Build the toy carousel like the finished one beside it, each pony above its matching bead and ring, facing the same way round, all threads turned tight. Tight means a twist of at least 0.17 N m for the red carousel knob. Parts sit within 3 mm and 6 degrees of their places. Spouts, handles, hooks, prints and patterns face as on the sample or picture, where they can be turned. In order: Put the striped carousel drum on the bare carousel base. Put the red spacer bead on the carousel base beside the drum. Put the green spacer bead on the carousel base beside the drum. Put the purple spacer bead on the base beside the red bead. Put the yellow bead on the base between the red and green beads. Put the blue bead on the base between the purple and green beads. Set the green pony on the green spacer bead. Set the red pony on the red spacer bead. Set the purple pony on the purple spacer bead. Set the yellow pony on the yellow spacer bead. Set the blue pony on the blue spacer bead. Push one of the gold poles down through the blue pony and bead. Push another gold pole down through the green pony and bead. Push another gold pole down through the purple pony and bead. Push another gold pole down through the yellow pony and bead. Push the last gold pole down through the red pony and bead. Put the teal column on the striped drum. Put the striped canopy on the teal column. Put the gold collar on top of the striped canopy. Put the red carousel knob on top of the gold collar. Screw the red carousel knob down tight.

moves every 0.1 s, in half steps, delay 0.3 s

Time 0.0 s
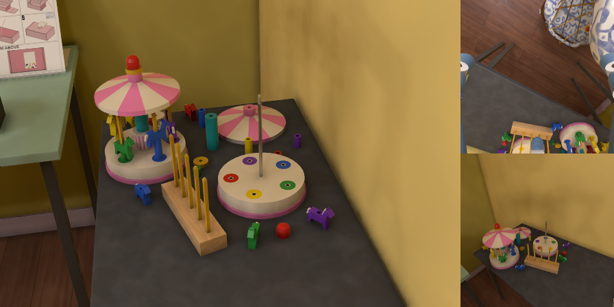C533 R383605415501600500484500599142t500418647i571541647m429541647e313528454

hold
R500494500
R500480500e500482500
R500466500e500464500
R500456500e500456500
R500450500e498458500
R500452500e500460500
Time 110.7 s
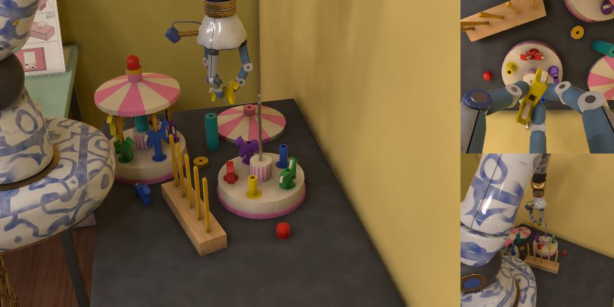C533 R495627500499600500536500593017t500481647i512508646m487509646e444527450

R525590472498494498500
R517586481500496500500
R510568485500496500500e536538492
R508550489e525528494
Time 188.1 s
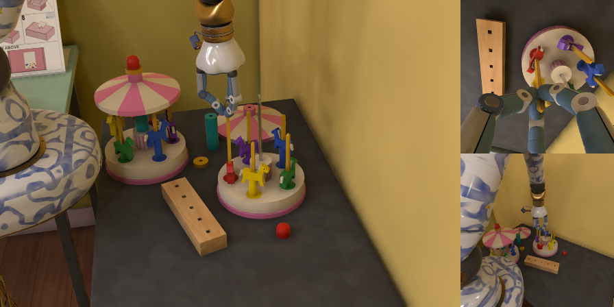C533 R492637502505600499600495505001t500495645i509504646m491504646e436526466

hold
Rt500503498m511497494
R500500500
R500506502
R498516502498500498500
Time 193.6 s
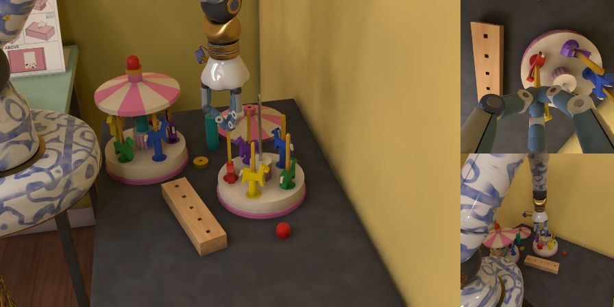C533 R493644502500600500600500505000t500495646i505503647m494503646e442530465

R502462523500512500500t500485501i513507500m488508500
R505486541498520500500t500482500i516509500m485509500e509504518
R507514558500528500500t500485500i514508500m487508500
R505538570500534500500t500490500m491505500
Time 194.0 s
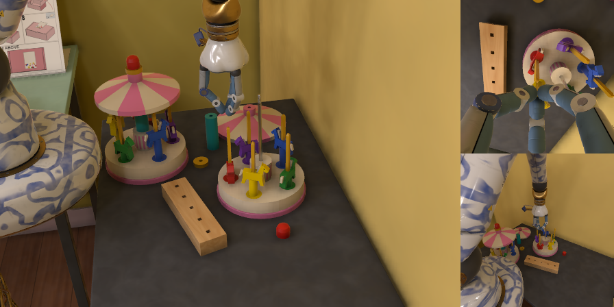C533 R493633504501600500600499502009t500487646i511506646m489506646e436526466

R499550579500538500500i505503500
R493554582500538500500
R487554579500534498500
R477554577500524498500
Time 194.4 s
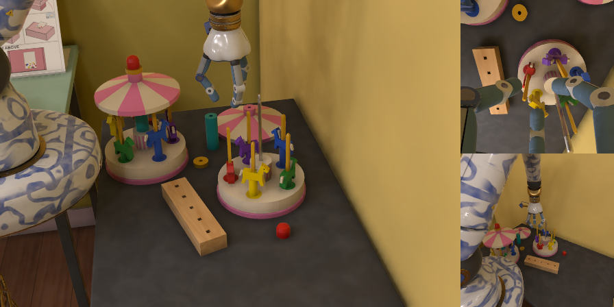C533 R494638517500600500598500479043t500470646i525515646m475515646e444532475

R470554574502516498500
R466550569
R464544561500502500500
R468536547e509522534
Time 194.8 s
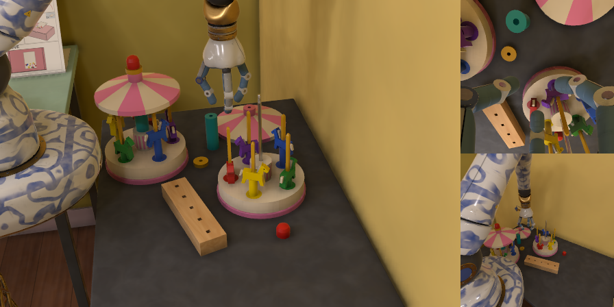C533 R490650535500600500591500458045t500469647i527515646m474515646e449538489

R478526533
R489512516
hold
hold
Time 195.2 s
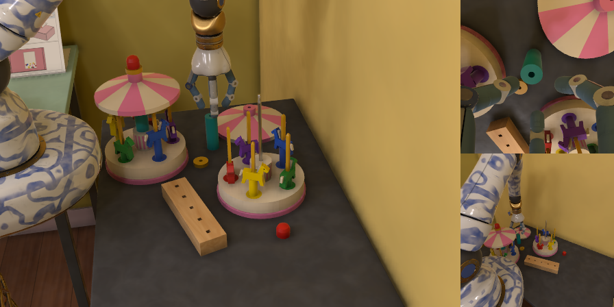C533 R483659548500600500590500455045t500469647i527515646m474515646e451543497

hold
hold
R498502500
R500506500
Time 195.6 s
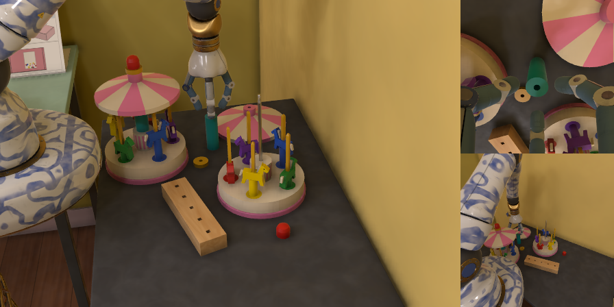C533 R483660549500600500590500456045t500469647i527515646m474515646e450544498

R500510500
R500512500502500498500
R500518502
R500524500500500500500t500503500i498499500m502499500
R500522500t500505500i496498500m504498500
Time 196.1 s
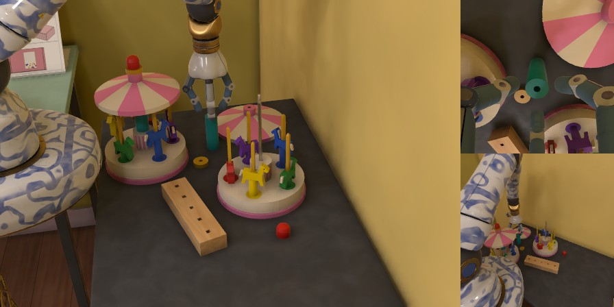C533 R483662549500600500590500456045t500469647i527515646m474515646e451544498

R498516500t500505500
Rt500505500i496498500m504498500
R500502500t500505500i496498500m504498500
Rt500505500i496498500m504498500
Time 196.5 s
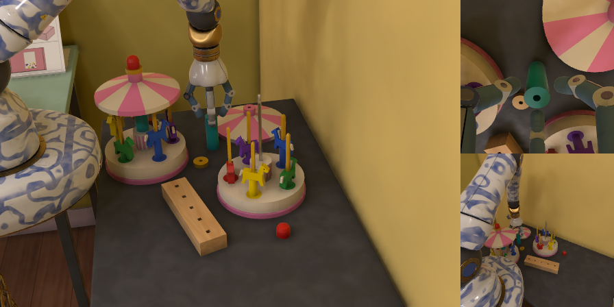C533 R483667549501600501590500456040t500472647i525514646m476514646e452547500

Rt500505500i496498500m504498500
Rt500505500i496497500m504498500
Rt500505500i496497500m504498500
R500496498t500501500i499499500m501499500
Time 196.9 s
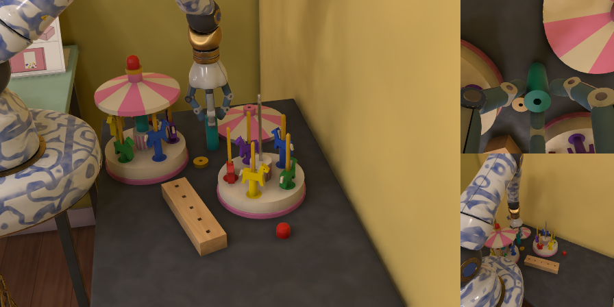C533 R483667549501600501590500456030t500478647i520512646m480512646e452547500

R506484491t500503498i496498498m504497498
R511468484
R515448472t500505498i494497498m506496498
R521434461500502500500
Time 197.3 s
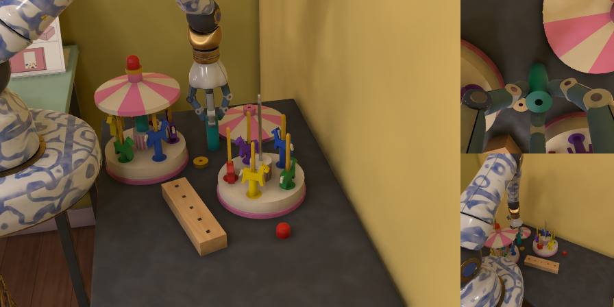C533 R483666549501600501590500456026t500481647i519511647m482511647e452546499

R526424454
R528418452
R528418452
R528416450e475470453
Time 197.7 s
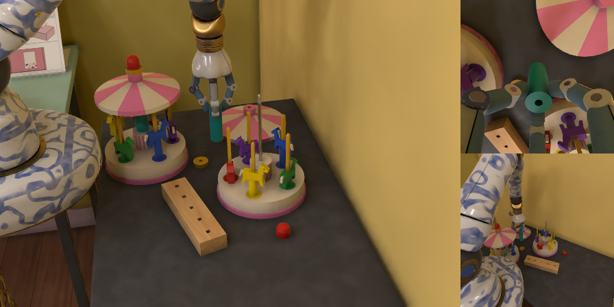C533 R487654542501600501589499455024t500481647i518510647m482511647e448538490

R528416450500502502500e477474456
R530418450
R531422448
R531420446
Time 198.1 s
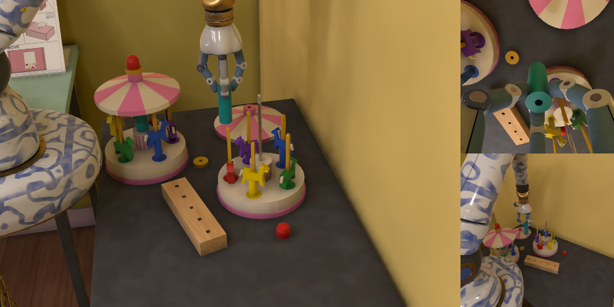C533 R493635531501600501589499455024t500481647i518510647m482511647e442531480

R531424446500502500500
R534428443
R534438441
R531450444498502500500
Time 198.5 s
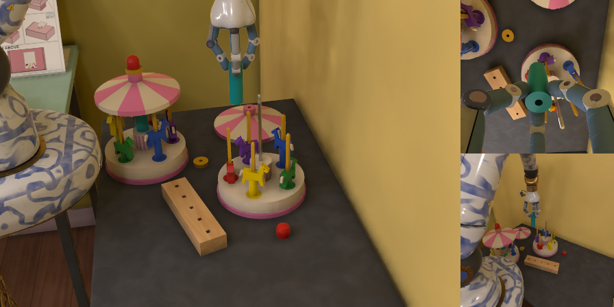C533 R499620520501600501589500454024t500481647i518510647m482511647e438527475

R528466454
R522480465
R511492480
hold
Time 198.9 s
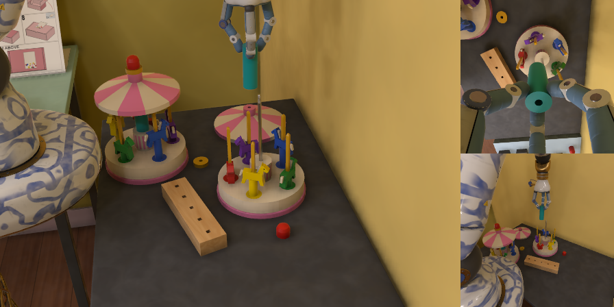C533 R507605506501600501588500453024t500481647i518510647m482511647e435525470

hold
Rt500503499i495499498m506497497
hold
R500504500
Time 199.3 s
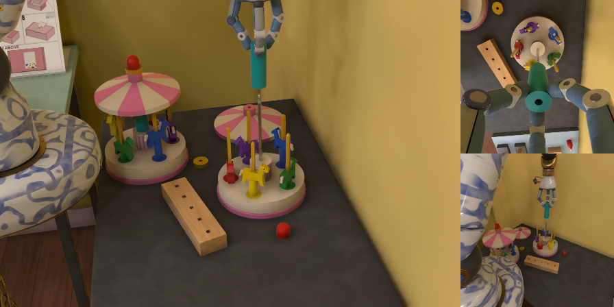C533 R509603503501600501588499453024t500482647i518510647m482511647e436525469

R500510500
R500516500
R500520500
R500520500
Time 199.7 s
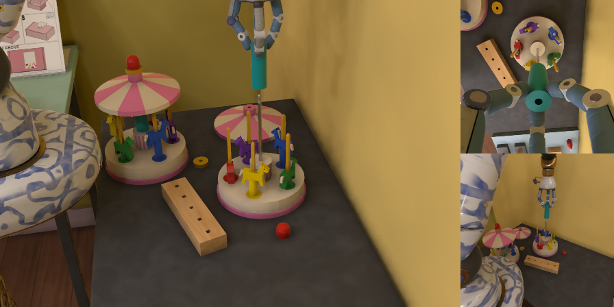C533 R509604503501600500588499453024t500482647i518510647m481511647e436526469

R500520500
R500516500
R500512500
R500508500
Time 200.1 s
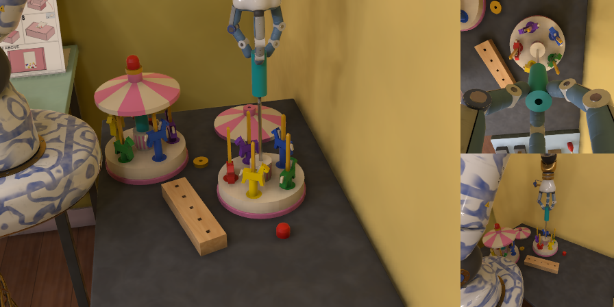C533 R509608503501600500588499453024t500482647i518510647m481511647e437526469

R500502500
hold
hold
R500508500e505504493
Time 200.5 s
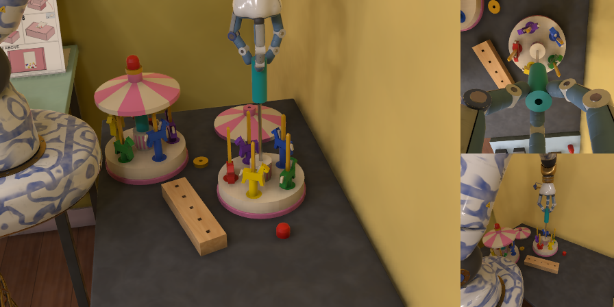C533 R509611503501600500588499453024t500482647i518510647m481511647e438527469

R498520502498500500500
R500536502
R500546502
R500554500
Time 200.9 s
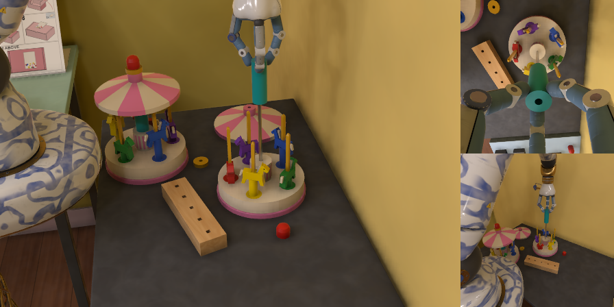C533 R509613503501600500588499453024t500482647i518510647m481511647e438527469

R498558500
R498556500
R500558500
R500558500
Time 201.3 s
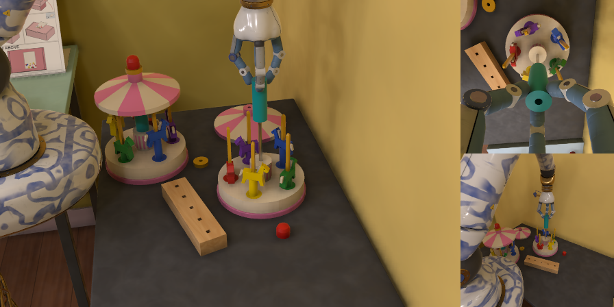C533 R509625503501600499588499453024t500482647i518510647m481511647e442530469

R498558500
R500554500
R500550500
R500538500e515516496
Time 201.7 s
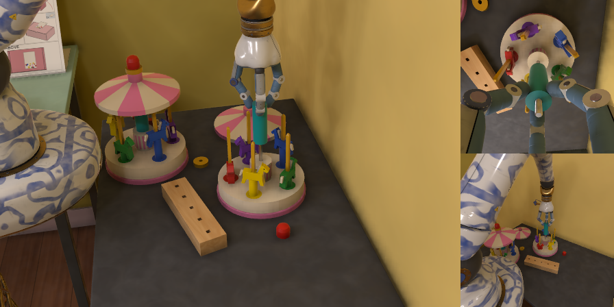C533 R509638503501600500588499453024t500482647i518510647m481511647e447534470

R500522500e509510495
R498510498e504504499
Rt500502500i496500499m505498498
Rt500501500i499500500m502499500
